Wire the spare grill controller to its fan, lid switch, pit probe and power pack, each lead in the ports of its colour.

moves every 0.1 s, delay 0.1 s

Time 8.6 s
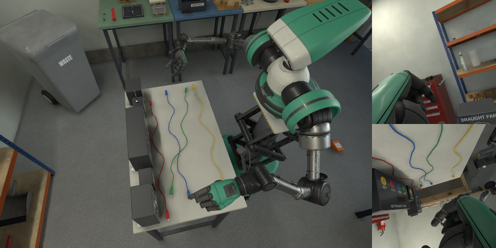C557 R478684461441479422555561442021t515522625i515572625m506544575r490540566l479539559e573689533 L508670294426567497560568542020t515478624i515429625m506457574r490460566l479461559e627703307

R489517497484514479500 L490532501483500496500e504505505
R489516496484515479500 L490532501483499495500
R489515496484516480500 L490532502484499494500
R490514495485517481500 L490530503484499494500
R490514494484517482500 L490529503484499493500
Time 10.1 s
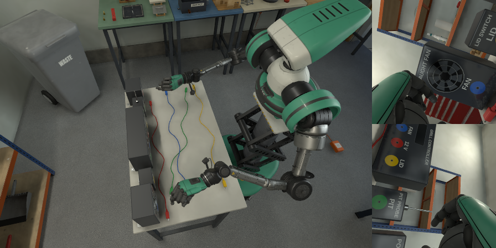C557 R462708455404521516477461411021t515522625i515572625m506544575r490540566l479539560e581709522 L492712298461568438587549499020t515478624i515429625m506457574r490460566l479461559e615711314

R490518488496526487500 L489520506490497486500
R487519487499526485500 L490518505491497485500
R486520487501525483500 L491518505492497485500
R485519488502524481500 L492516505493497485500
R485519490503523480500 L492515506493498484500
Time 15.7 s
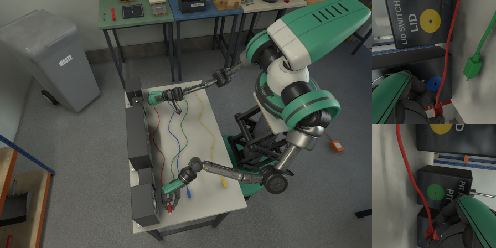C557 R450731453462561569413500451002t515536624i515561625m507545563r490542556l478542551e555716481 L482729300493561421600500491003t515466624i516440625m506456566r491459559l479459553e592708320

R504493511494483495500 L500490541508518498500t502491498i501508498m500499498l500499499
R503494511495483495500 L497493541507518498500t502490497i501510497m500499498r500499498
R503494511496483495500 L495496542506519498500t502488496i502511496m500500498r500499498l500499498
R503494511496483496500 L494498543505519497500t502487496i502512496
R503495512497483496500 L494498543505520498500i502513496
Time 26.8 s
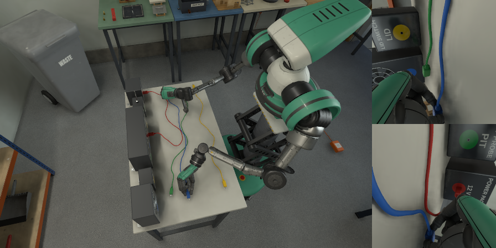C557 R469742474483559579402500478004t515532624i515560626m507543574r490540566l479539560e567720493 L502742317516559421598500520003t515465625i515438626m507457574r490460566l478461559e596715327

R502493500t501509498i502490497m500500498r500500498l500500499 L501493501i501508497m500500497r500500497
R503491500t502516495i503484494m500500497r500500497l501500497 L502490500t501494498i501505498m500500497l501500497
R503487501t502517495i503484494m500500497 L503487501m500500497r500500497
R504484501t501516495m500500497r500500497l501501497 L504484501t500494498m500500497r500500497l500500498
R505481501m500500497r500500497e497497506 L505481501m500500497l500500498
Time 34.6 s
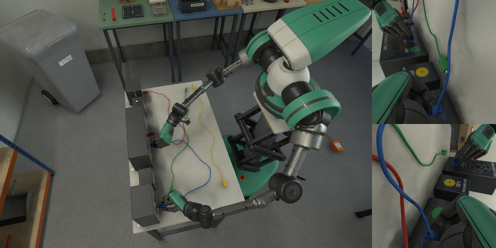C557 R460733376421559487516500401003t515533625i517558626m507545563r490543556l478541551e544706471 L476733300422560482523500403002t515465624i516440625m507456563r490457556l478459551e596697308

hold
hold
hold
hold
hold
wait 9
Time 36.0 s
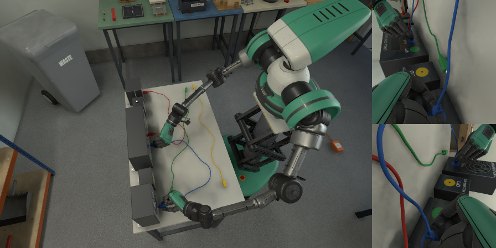C557 R460733376421559487516500401003t515533625i517558626m507545563r490543556l478541551e544706471 L476733300422560482523500403002t515465624i516440625m507456563r490457556l478459551e596697308

hold
R496500501500499500500t503520493i502482493 L497500498t501484494i503516494
R493500502t505530487i505472486m500499501r500500501 L494500497500499500500t502473488i505526488l500500501
R491500503500499500500t506535483i507467482 L492500496t503468484i506531484
R490502503t505535483 L492500496
R489502502r499501499 L491500496i506532484l501500500
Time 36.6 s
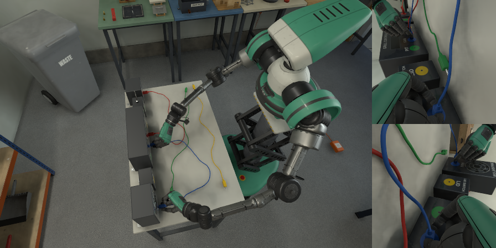C557 R459733376421559486518500402002t515534624i516558625m507545563r490543557l478541551e543705471 L475733300423561482523500403000t515463624i516440625m507456563r490457556l478459551e595697309

R489501501m500501499 L489500496
R488501501 L488500496
R486501501 L489500496
L489501495
Lt503469485
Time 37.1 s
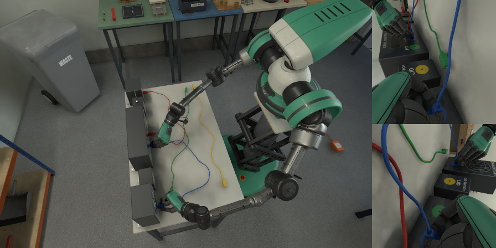C557 R458733376421560485518500402002t516535624i516557625m507545563r490543556l478541551e542704469 L474733300423561482523500403000t516462623i516439625m507456563r490457556l478459551e592696310

hold
hold
R495500501 L497501498
R502500501t502527489i505474488 L503500500t502476490i504525489e513500493
R502500500t501509497i502490497 L502500500t501492497i501509497
Rt501500500i500501500 Lt501500500i500499500
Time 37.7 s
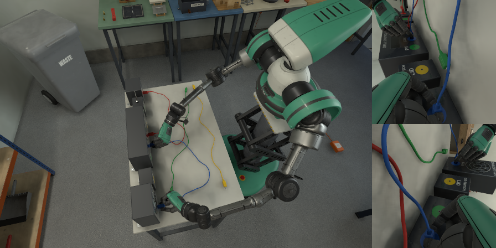C557 R458733376421560486518500402002t515534624i516558625m507545563r490543556l478541551e543705470 L474733300423560481523500403000t516463623i516439625m507456563r490457556l478459551e594697309

Rt501499500i500501500 Lt501501500i500499500
R501498501t501499500i500501500 L500499500t501501500i500499500
R510490504t501498500i500501500 L504495501500498500500t500502500i500498500
R521482509500501499500t500495499i499505499m500500502r500499501l500499501 L508491503500496499500t500507500i500495500m500500502r500501501l500501501
R527479516500506497500t499490500i499511499m500501504r500500503l500499504 L510490504501492498500t499512500i499489499m500501506r500500503l500501504
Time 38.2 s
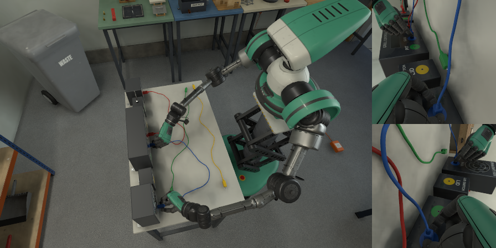C557 R459732376421559486518500402007t516532625i516561626m507545563r490543556l478541551e544705471 L475732300423560481524500403005t516465624i516436626m507456563r490457556l478459551e595696308

R526481521500512496500i499511499m500499505r500499504l500499503 L509491505501490497500i499492500m500502507r500501504l500501503
R521487526500517494500i499507500m499498507r501497505l501499506 L507494505501488496500i499497500m499501507r500501503l501501506
R517491529500520493500i500502500m499498507r500498505 L506494506501488496500m499500505r500503504
R514495532500521493500r500499504l501499504 L505495507502488496500t500501501r500502504l501501504
R513497533499521494500i500499500r500500503 L505495508502488497500r500501504
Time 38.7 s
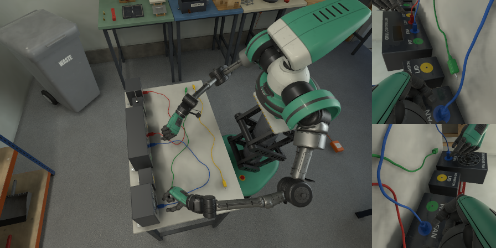C557 R471724388424565502498500400021t515522625i515572625m506544571r490540562l479539558e550712479 L479729302431565469541499409019t515477624i515428625m506457572r490459561l479461558e603694303

R512499534499521494500m500500502r500500502 L505496509502487497500m500499501
R511500535498521494500r500500502 L505497510502487498500r500500502
R511500535498521495500 L504497510501487498500
R511500535499521496500 L503499511501488498500
R511500535499521497500 L502500512501487499500
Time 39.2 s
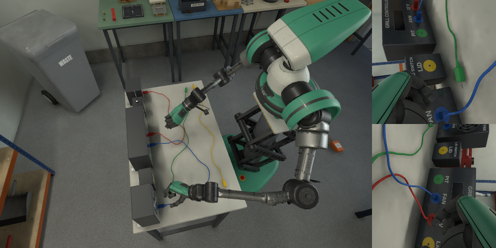C557 R478724406436573524463499407021t515522625i515572625m506543574r490540566l479539559e557717482 L482727305442569457559499419020t515478625i515428625m506456574r490460566l479461559e606692301

R510500536499521497500 L501501511501487500500
R511501537499521498500 L501500511500487500500
R511501537500522499500 L501500511500487500500
R511502536500522500500 L500501511500487500500
R511501536501522500500 L500502511499487501500
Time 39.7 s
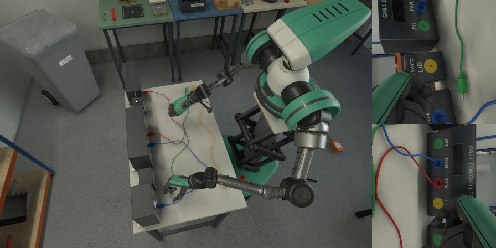C557 R484724424451576543433499426021t515522625i515572625m506543574r490540566l479539559e564720486 L483727311453570446575499434020t515478625i515428625m506456574r490460566l479461559e605697304

R511501536502521501500 L500503512498487501500
R511501536503521501500 L499503512498487501500
R510502536503521501500 L498503511498488501500
R510503536504521501500 L499503511497488501500
R510504535505521502500 L499504511496488502500
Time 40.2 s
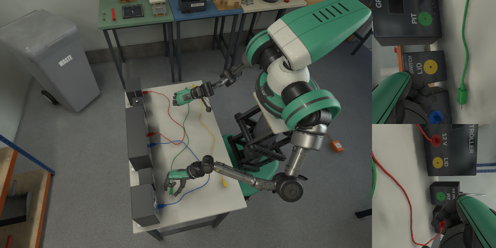C557 R490724443469574560411500454021t515522625i515572625m506543574r490540566l479539559e569722488 L483729316466568436588500453020t515478625i515428625m506456574r490460566l479461559e601704312

R510506535506521502500 L499504511496487502500
R510508534506520501500 L498504510496487501500
R509509534507520501500e509504499 L498503510496488501500
R509511533507520500500e514508491 L498503511495488501500
R509513532507519500500e519510484 L498504511495488501500
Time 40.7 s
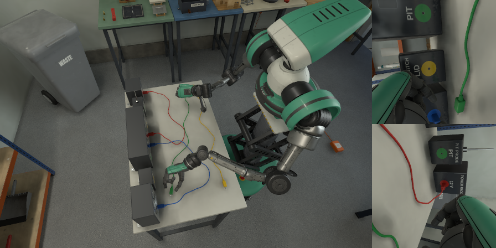C557 R496727461490567574401499488021t515522625i515572625m506543574r490540566l479539559e572724490 L483731320480563426596499473020t515478625i515428625m506456574r490460566l479461559e595710321

R508514529506515500500e523511485 L498504511496490501500
R507513526504510500500e524509487 L499503510497492501500
R505509516502505500500e516506492 L500503507498495501500
R503503507501502500500
L500500500
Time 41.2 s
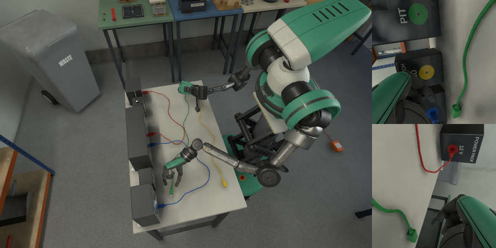C557 R500733475508561579401500511021t515522625i515572625m506543574r490540566l479539559e582728484 L483732325491559420599500489020t515478625i515428625m506456574r490460566l479461559e589712329

hold
hold
R499507503e507502497 L499507496
R499514506500499500500e511503498 L499514493
R500518507e514503497 L499518491
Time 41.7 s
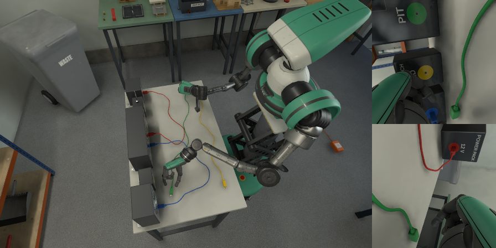C557 R500735476509561579401500511021t515522625i515572625m506543574r490540566l479539559e583728484 L482734324491558419599500489020t515478625i515428625m506456574r490460566l479461559e589712329

R500516506t500504500i500498500e511502499 L499516493t500496500i500503500
R500512504t500506500i500496500 L499513495t500494500i500505500
R500509503i500495500 L500510497t500494500i500505500
R500505503t500505500i500495500 L500505498t500494500i500505500
R500503502t500505500i500495500 L500502498t500495500i500505500
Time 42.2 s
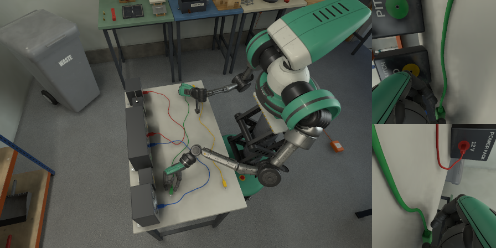C557 R500742478508560579401500510014t515527625i515568625m506543574r490540566l479539559e588729483 L482741322491558419599500489012t515472625i515432625m506456574r490460566l479461559e590713329

R500501502t500505500i500495500 L500501498t500495500i500505500
R501501501t500504500i500495500 L500501498t500495500i501505500
R501501501t499505500i500495500 Lt500495500i501505500
R500500501t499505500i500495500 L500500499t500494500i501506500
Rt500503500 Lt500496499i500504499
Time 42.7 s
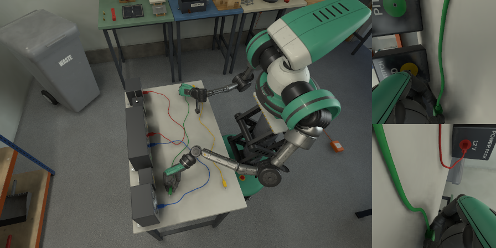C557 R500742479508561579401500510004t515534625i515562626m506543574r490540566l479539559e589729484 L482741321491558419599500489003t515466625i516438626m506456574r490460566l479461559e590713329

R500499501t501505498i501494498m500500499r500500499 L500499499t501492497i501509497m500500498r500500498l500499499
R501498500t502511496i502489496m500500497r500500497l500501498 L501498499t501489495i501511495m500500497r500500497l501500497
R502496500t502515494i503486494l501500497 L501496500t501493498i501506498m500500497r500500497
R502493500i502487495m500500497r500500497l501500497 L502493501m500500497r500500497l501500497
R502491501t501515495i502486495m500500497r500500497l501501498 L502490501m500500497r500500497
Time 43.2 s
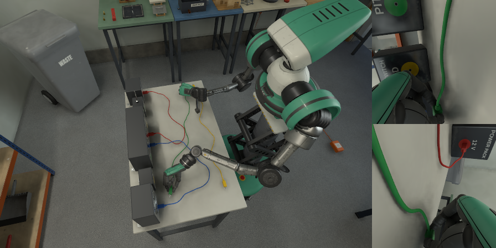C557 R501741479508560579401500510002t515535624i516560625m506543572r490540563l479539557e589729484 L482741321491558419599500489002t515465625i516439625m506456571r490460563l479461557e591713329

R503487501m500500497r500500497l501500498 L503487500m500500497r500500497l500500498
R504484501m500500497r500500497l500500498 L504484501
R505481501 L505481501t500494498m500500497r500499498l500499498
R505481501m500500497r500501497l500500498 L504481502
R503487501 L503487501
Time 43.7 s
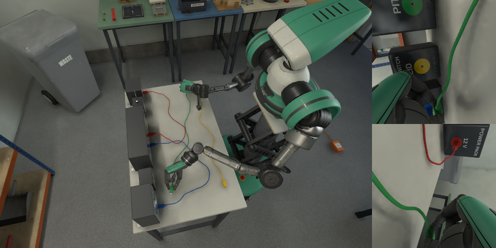C557 R502734480508561579401500510002t515535624i516560625m506544568r490540560l479539554e588729484 L484733321491559419599500489002t515465625i516439625m506456567r490460559l479460554e591712327

Rm500500497r500501498l500501498 L501495500
Lr500498499l500499500
Rm500501498r499501499
hold
R498497497499496499500t502514495m500501498r500501499l500501499 L500498503500503499500
R493493493496489499500 L499494508502507499500
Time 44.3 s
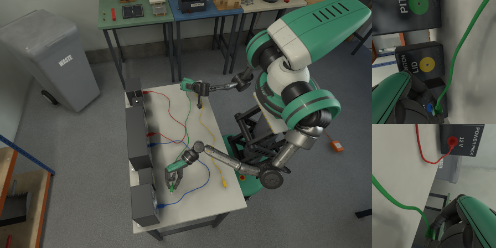C557 R503732480508560579401500510002t515535624i516560625m506545564r490542557l478540552e588729484 L484731321491558419599500489002t515465625i516439625m506456566r490458558l478459553e591712326

R490489489494483500500 L499491512504511499500e505495489
R488489488493481500500 L499490514505513499500
R488490488494481499500 L499491514505513499500
R487492487494481499500 L498492514505513499500t501494498m500500499
R486494487494481499500 L498493514505513498500
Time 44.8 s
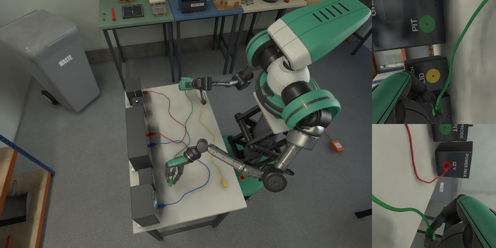C557 R497728475489567573401501484002t515535624i516560625m506545562r490542556l478541551e588729487 L483728327478563426596500472002t515465624i516439625m506456566r490458558l478459553e593710322

R485495486494481498500 L498494514504513498500
R485495486495481498500 L498494515503513499500
R485495486496481498500 L498495515503513499500
R485496486497481499500 L498496516503513498500
R485498486497480499500 L497497516502513498500
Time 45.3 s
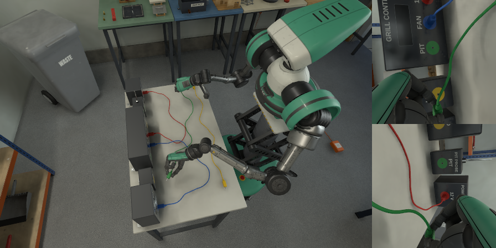C557 R489725467469574560412501453002t515535624i516560625m506545562r490542556l478541551e585727491 L482725335464568436587500451002t515465624i516439625m506456565r490458558l478459553e595708319

R485499486498480499500 L497498516502514499500
R484499486499480499500 L498498516501514500500
R484500486499480499500 L498499516501513500500
R484501486500480500500 L497500516500513500500
R484501486500480501500 L497500516500514500500
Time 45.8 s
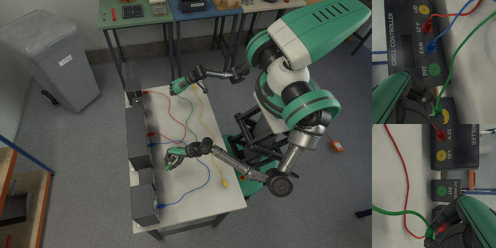C557 R480725459452576544433501426002t515535624i516560625m506545562r490542556l478541551e580724497 L480724343452570447573500432002t515465624i516439625m506456565r490458558l478459553e595706316

R484502486501480502500 L498501516499514501500
R484502486501480502500 L498501516499513501500
R484503487501480503500 L497502515499513502500
R484503487501481503500 L496502515499513502500
R484503487501481504500 L495504515499514503500
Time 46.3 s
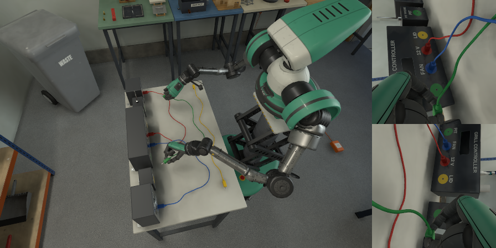C557 R471725451438574526462501407002t515535624i516560625m506545562r490542556l478541551e574720502 L478724352439568459556499417002t515465624i516439625m506456565r490458558l478459553e594703315

R484503488501481505500 L494504514499513503500
R484505489501480506500 L493505512499513504500i501508498
R484506489500480506500 L492506512499513504500i501507498
R484507490500481506500 L491508510499513504500
R483507491500482506500 L490508507499512504500
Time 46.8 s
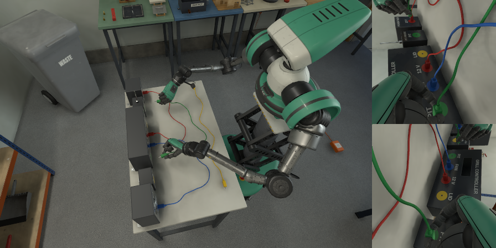C557 R463727445426567504494501400002t515535624i516560625m506545562r490542556l478541551e567714506 L475726359428563473535500406002t515465624i516439625m506456565r490458558l478459553e592702314

R482508492500483506500 L489509503499510504500
R482509493499487505500 L489509500499507503500
R484510494499493503500 L490508499
R488508496 L492505499500501500500
hold
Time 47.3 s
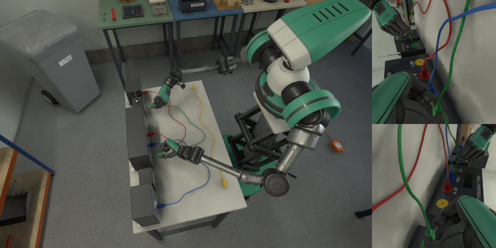C557 R453732440422561486518500402002t515535624i516560625m506545562r490542556l478541551e560711503 L469731361421559483521500402002t515465624i516439625m506456565r490458558l478459553e588700315

hold
hold
hold
R499500500500499500500 L499502500
R497501500 L498503500500501500500
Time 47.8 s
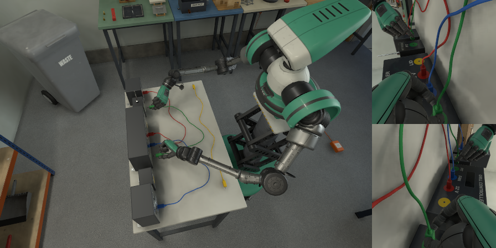C557 R452732440422560485518500402002t515535624i516560625m506545562r490542556l478541551e559711501 L468731361421559483521500402002t515465624i516439625m506456565r490458558l478459553e587700316

R496501499500499500500 L498503500
R496500499500499500500 L498501500
R496499499 L497501500
R496499500 L496500499
R496500499 L496499499
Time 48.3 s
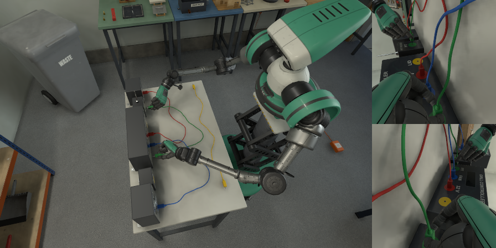C557 R450733439422560484520500402002t515535624i516560625m506545562r490542556l478541551e557711500 L467733361421559484520500402002t515465624i516439625m506456565r490458558l478459553e586700317

R495500499 L496499499
R495499499 L496499499
R496499499 L496500499
hold
L498500500
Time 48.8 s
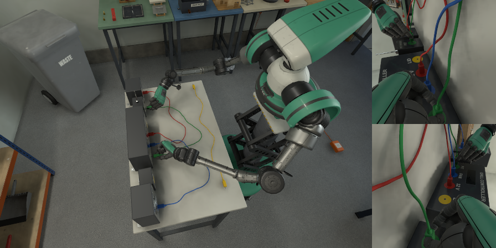C557 R448733439422560484520500402002t516536624i516560625m506545562r490542556l478541551e555710499 L465732361421559484520500402002t515465624i516439625m506456565r490458558l478459553e585700318

hold
Lt500493498
Lt500491497i501508497r499500499l500500499
R497500501500499500500t503522492i504477491m500500501 L498500498t501485495i502515495
R495500502500498500500t504532485i506468484 L496500496500501500500t502476490i504524490
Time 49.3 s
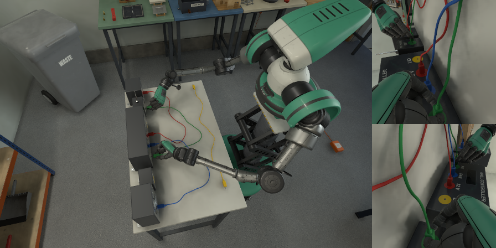C557 R448733439422560484520500402002t516536624i516560625m506545562r490542556l478541551e555710499 L464732361421559484520500402002t516465624i516439625m506456565r490458558l478459553e585700318

R492500502500498500500t504533484i507468483r499501500 L495500495500502500500t503469485i506531484m500500499
R491501501i506467483 L493500495t503467484i506532483r500499499l500500499
R491501500 L492500495m500499498
R491500500 L492500496
R489500500 L490500496
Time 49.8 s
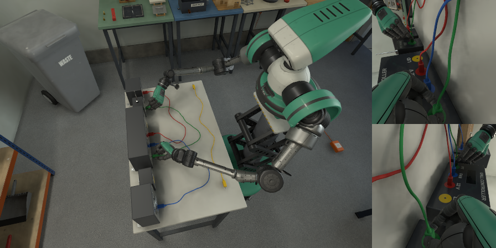C557 R446733439423561482523500403001t517537624i516560625m506545563r490543556l478541551e553709497 L463732360421559486518500402001t516463624i517440625m506455563r490457556l478459551e583699318

R487501500 L488501495500499500500
R487502499 L487501495
R487502499t502531485m500500499 L486501494
R486502500
L489501495
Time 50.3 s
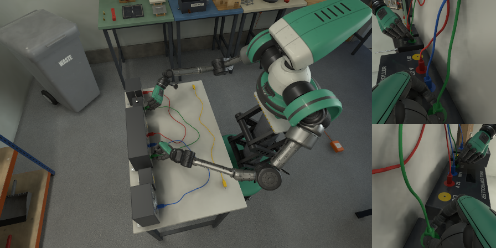C557 R445732439423561482523500403000t518537624i517560625m506545563r490543556l478541551e551708495 L461732360421560486518500402000t517463624i517440625m506455563r490457556l478459551e581699320

hold
R487502500500501501500
hold
R488502500 L491501495
R496501500 L497501498
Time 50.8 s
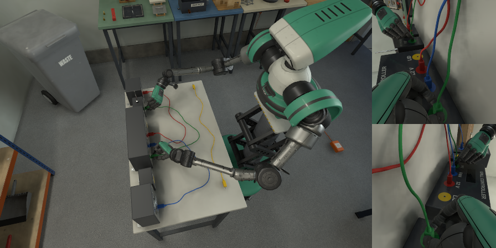C557 R445732439423561481523500403000t518537624i517560625m506545562r490543556l478541551e551708495 L461732360421560486518500402000t517463624i517440625m506455563r490457556l478459551e581699320

R503501500t501525489i504474488 L502500500t501475489i503525489
R502500500t501509497i501491497 L502500501t501491497i501509497
Rt501500500i501501500 L501500500t501500500i499500500
Rt502499500i501502500 Lt500501500i499499500
R501498500t501499500i500502500 L502498500t501502500i500499500
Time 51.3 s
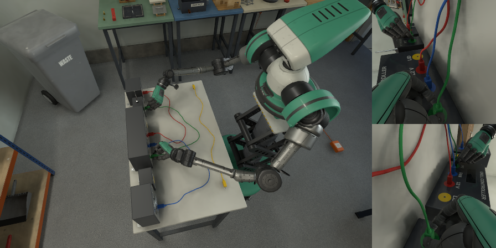C557 R445732439422560482523500403004t517535624i517562625m506545562r490543556l478541551e553709497 L462732360421559485519500402003t517464624i517438626m506455563r490457556l478459551e582699319

R511491503t501499500i500502500 L511491501t500502500i500499500
R521484506500502499500t500494500i500505500m500499502r500499501l500499501 L523484503500499499500t500507500i500495500m500501502r500501501l500501501
R528482509500508497500t498488500i499510500m500499506r500498504l501498503 L530481502501493497500t499512500i499489499m500501505r500502504l501501504
R528484509501515494500i499508500l501498505 L531484501502486494500t499510500m500502507r500501504l501501503
R527488511501519493500t498494500i499504500m500500506r501498504e520506515 L530488498503482493500i499496500m500501507r500501503l501501506
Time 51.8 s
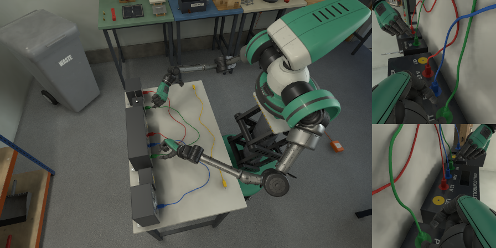C557 R454727441423562488516500401016t517526624i516570625m506544566r490541559l478540553e558710503 L471727361424561481524500403016t517474624i516429625m506456566r490459559l478460554e588698314

R525491513500519492500m500500506r500499505 L530492495503481492500t499503500i499501500m500500506r500502504
R526495514499519492500t499499500m500500505l500500502 L530494492503480493500
R526495515499520493500r500501503 L531496491503480494500r500501503l500500502
R527497516499520494500m500500502r500500502l500500502 L531497490503480495500m500500501r500500502
R526498517499520495500 L531499489503480495500
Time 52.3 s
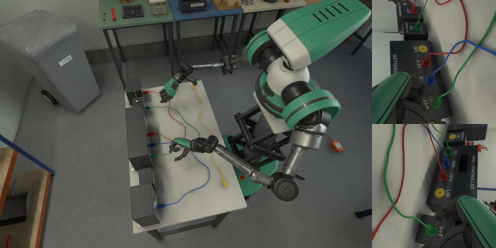C557 R467724449432572512482500402021t516522624i516572625m506544573r490540565l478539557e568713509 L487724357441571462555500416021t516478624i515428625m506456573r490461564l478461559e597701311

R526500518499521496500r500500501l501500502 L531500488503479496500r500499501
R526500517498521496500 L532501488503479497500r500499501
R527500518499521498500e524512495 L533501489502479498500
R527500518500521499500 L533500489501479499500
R527501518500521500500 L533501488499480500500
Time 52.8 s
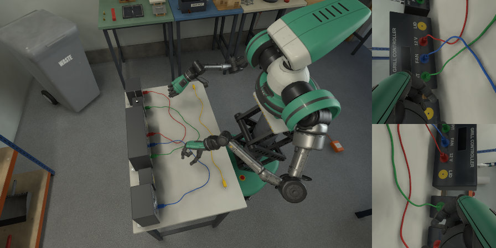C557 R481724459444576533449500414021t516522624i516572625m506544574r490540566l479539559e579717510 L504724350461576448581501441021t515478624i515428625m506457574r490460566l478461560e606704310

R526501517501521501500 L532501488498480500500
R527503517502520501500 L532503488497479500500
R527504517503520502500 L531503489497479501500
R526506517504520503500 L531505489495480501500
R525507516505520503500 L531507489494480500500
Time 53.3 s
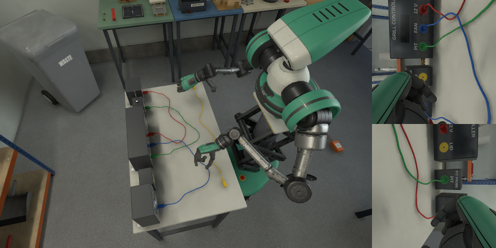C557 R495725468457574552423499437021t516522624i516572625m506544574r490540566l479539559e592722507 L520724343480574435596501473021t515478624i515428625m506457574r490460566l478461560e613707311

R524508515506520503500 L530509489493480500500
R524510515506520503500 L529510490493481500500
R524512515507519502500 L528512490492481499500
R523512515507518502500 L528512490492482498500
R521513514507516501500 L527513490493485498500
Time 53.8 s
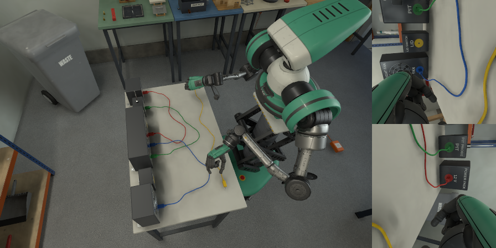C557 R508729477474566571406500466021t516522624i516572625m506544574r490540566l479539559e602724503 L536728337504566425600501506021t515478624i515428625m506457574r490460566l478461560e617711314

R519512513505512501500 L524513491495489498500e507500500
R513509508503506500500 L515509494497493499500
R506503504
R500500501501501500500
hold
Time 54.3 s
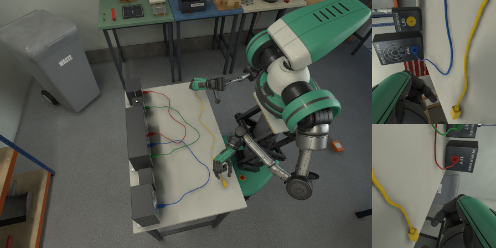C557 R515733482484561578402500479021t516522624i516572625m506544574r490540566l479539559e608724502 L545732334515561422598501520021t515478624i515428625m506457574r490460566l478461560e619712315

hold
hold
R499508503500499500500 L501507495
R498515506 L502514492
R498518507500499500500 L503518491500500499500
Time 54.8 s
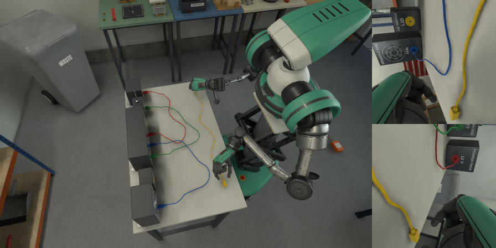C557 R515735483484561578402500480021t516522624i516572625m506544574r490540566l479539559e608724502 L545734332516561422598500520021t515478624i515428625m506457574r490460566l478461560e620712315

R498515506t499503500i499497500 L502516493t500498500i500502500
R499512505500499500500t499505500i499495500 L501513495t500496500i500504500
R499509503i500495500 L501510497
R500506502t500504500i500494500 L500506498t500497500i500504500
R500503502t500504500i500494500 L500503498t500497500i500504500
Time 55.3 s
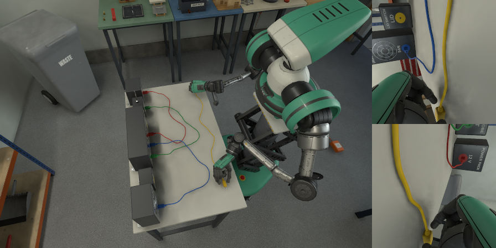C557 R514741485483561578402500479014t515526624i515567626m506544574r490540566l479539559e611723505 L545741330516561422598500520016t516475624i515431625m506457574r490460566l478461560e623711314

R500501502t500504500i500494500 L501501498i500504500
R499501501t500504500i501494500 L501501499t499497500i500504500
Rt500504500i501494500 L501501499t500497500i500504500
R500500501t500504500i501494500 Lt500497500i500504500
Rt501500500i500496500 L500500499t500497500i500505500
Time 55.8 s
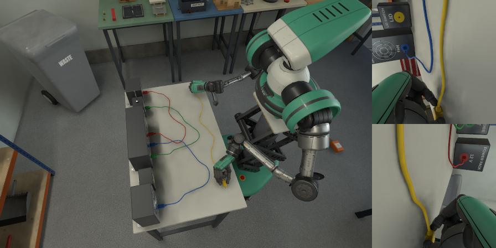C557 R514742486483561578402500479005t515531625i516559626m506544574r490540566l479539559e611723505 L545742329516561422598500520009t515471624i515436625m506457574r490460566l478461560e624711313

R501499501t501505498i501493497m500500499r500500499 L500499499t500497500i501506500
R500498501t501511496i502489495m500500497r500500497l500500498 L501498499t500497501i501506500
R501496501t500509498i501493497 L501496500t500497501i501506500
R501493500t500507498i501495498m500500497r500500497l501500497 L502494500t500497499i500504499
R502491500m500500497r500500497 L502491501t501492497i501509497m500500498r500500498l501500498
